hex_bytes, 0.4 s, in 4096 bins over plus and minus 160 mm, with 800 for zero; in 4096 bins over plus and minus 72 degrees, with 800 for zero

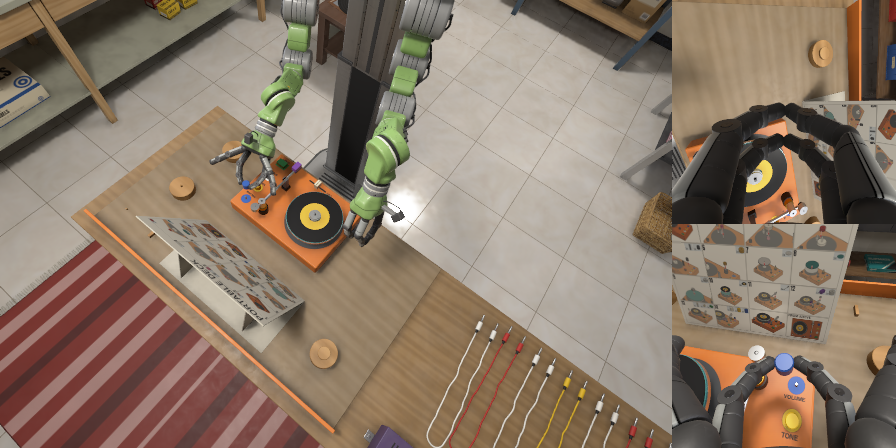R -179 916 559, -36 56 -74, -90 1 45, 126, tips 18 -98 131, 18 104 128, -18 17 149, -18 -17 150. L 139 840 365, -12 91 -40, -70 -36 -61, 0, tips 19 7 146, 18 -6 146, -18 -6 146, -18 7 146. Base. Camera 1114, 9 90 43, 100 -10 0

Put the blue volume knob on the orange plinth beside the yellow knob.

8017F180380080080000080080080080080080080080080080080080080F7FB808800800800FFF8008008008008008008008008008008008007E179E7D4
